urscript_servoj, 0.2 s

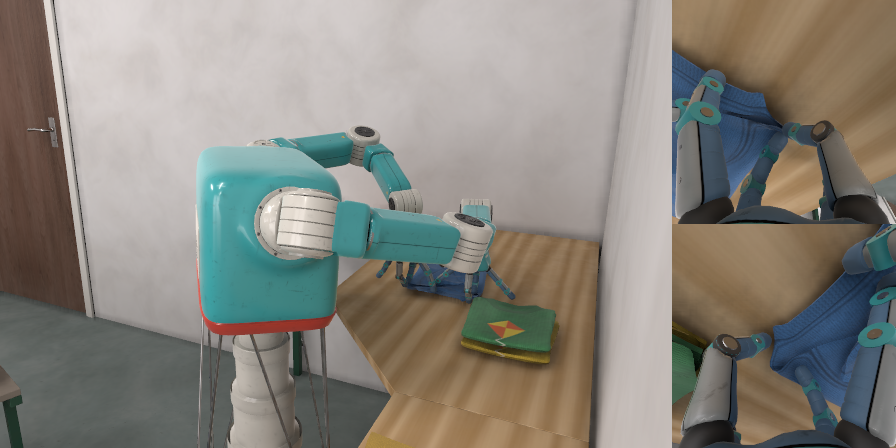R joints 81 9 -67 57 73 -83 12, 530 33 15, 7 7 -100, 65 75 10, 39, tips 0 -26 124, 96 0 109, 0 26 123, -96 0 108. L joints 91 43 -94 115 -99 73 -48, 394 127 24, 8 7 -99, -76 -64 -11, 0, tips 0 7 121, 75 0 122, 0 -4 119, -81 0 120. Torso joints 367. Base. Camera -127 -1104 564, 25 93 -28, 97 -26 0
servoj([1.4119, 0.1586, -1.1700, 0.9898, 1.2706, -1.4423, 0.2141]) # right
rq_move(176) # right
set_thumb([0.000, -0.026, 0.124]) # right
set_index([0.096, 0.000, 0.109]) # right
set_middle([0.000, 0.026, 0.123]) # right
set_ring([-0.096, 0.000, 0.108]) # right
servoj([1.5905, 0.7523, -1.6450, 2.0065, -1.7219, 1.2749, -0.8337]) # left
rq_move(255) # left
set_thumb([0.000, 0.007, 0.121]) # left
set_index([0.075, 0.000, 0.122]) # left
set_middle([0.000, -0.004, 0.119]) # left
set_ring([-0.081, 0.000, 0.120]) # left
set_torso([0.367])
set_base([0.000, 0.000, 0.0000])

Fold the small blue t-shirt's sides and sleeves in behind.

servoj([1.4050, 0.1505, -1.1738, 0.9753, 1.2656, -1.4329, 0.2071]) # right
set_ring([-0.096, 0.000, 0.109]) # right
servoj([1.5897, 0.7524, -1.6450, 2.0038, -1.7206, 1.2741, -0.8372]) # left
set_thumb([0.000, -0.014, 0.105]) # left
set_middle([0.000, 0.023, 0.095]) # left
set_ring([-0.085, 0.000, 0.117]) # left
set_base([0.000, 0.000, 0.0004])
